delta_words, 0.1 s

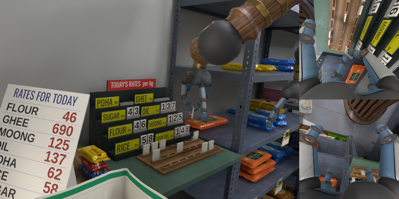R 604 256 928, 0 100 0, -98 0 -19, 195, tips 0 -110 179, 109 0 179, 0 109 179, -109 0 179. L 209 236 1038, -5 100 8, -98 -4 -20, 3, tips 0 11 180, 126 0 172, 0 -12 180, -126 0 171. Base. Camera 436, 1 20 98, 100 -7 0

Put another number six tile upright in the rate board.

R right 0 L left 35 up 11 away 4 tipaway 3 ccw 21 close 3t500494496i500500500m500509495r499500500 B500500500
